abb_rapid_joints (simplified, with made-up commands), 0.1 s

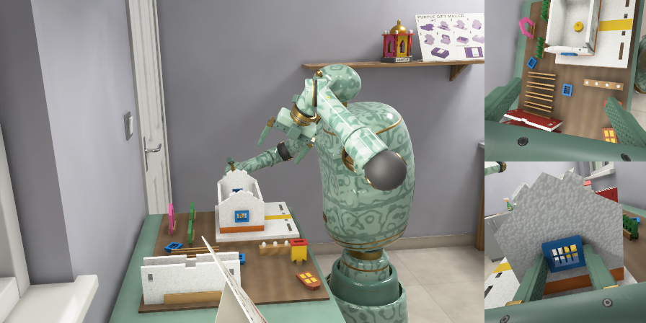R joints 46 54 -52 100 -47 61 69, 471 -122 902, 2 100 -5, 100 -2 0, 46. L joints 138 79 -75 134 153 -104 -3, 362 242 1153, 41 -38 -83, -88 8 -48, 110. Torso joints 238. Base. Camera 549 1468 1479, -6 -96 -28, -100 7 -3
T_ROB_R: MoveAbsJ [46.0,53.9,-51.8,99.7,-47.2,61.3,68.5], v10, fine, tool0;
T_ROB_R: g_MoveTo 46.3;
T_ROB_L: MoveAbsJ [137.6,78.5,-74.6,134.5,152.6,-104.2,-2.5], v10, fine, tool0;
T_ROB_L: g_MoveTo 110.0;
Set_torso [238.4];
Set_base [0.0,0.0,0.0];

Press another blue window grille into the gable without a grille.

T_ROB_R: MoveAbsJ [46.1,54.0,-51.8,99.6,-47.3,61.6,68.5], v20, fine, tool0;
T_ROB_R: g_MoveTo 41.4;
T_ROB_L: MoveAbsJ [137.6,78.5,-74.6,134.4,152.6,-104.2,-2.5], v10, fine, tool0;
Set_base [0.0,-0.1,0.0];
